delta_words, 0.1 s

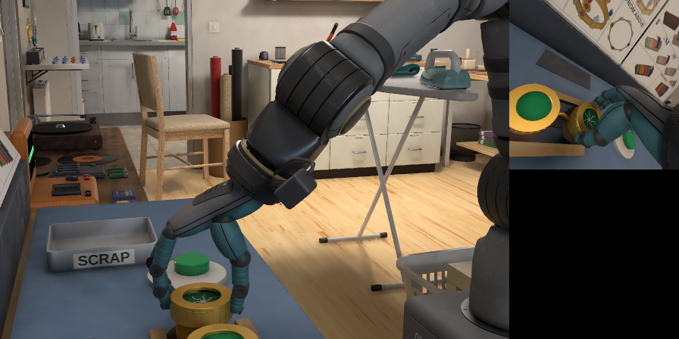R -47 244 534, 1 100 0, -97 1 23, 50, tips 13 8 104, 18 71 105, 3 70 105. Camera 306, 0 23 97, 100 -1 0

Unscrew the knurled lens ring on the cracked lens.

R up 1 near 2 tipnear 1 ccw 29 close 16t502532493i499479497m501488498
